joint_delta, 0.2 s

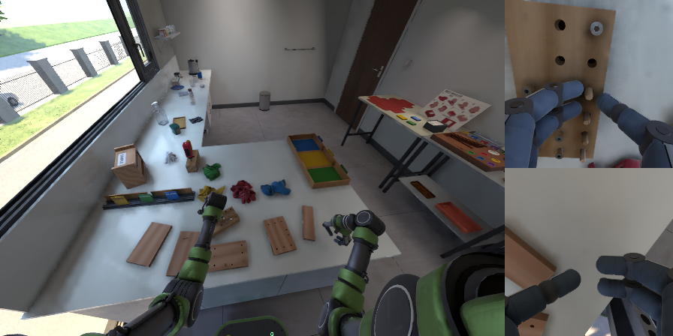R joints 40 3 104 37 -95 112, 434 -437 904, -3 -1 -100, -82 -58 3, 14, tips 0 -16 130, 12 15 130, -12 14 130. L joints -14 17 81 -28 -67 -134, 628 134 883, 4 0 -100, 88 47 3, 13, tips 0 16 146, 12 -14 146, -12 -14 147. Torso joints 699. Base. Head -6 43. Camera 116 -10 1710, 72 -7 -69, -10 -99 0

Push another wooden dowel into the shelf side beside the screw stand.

R500500500500500500501t500500500i500501501m500499499 L500500500500500501499t500500500i500500500m500500500 B500500500
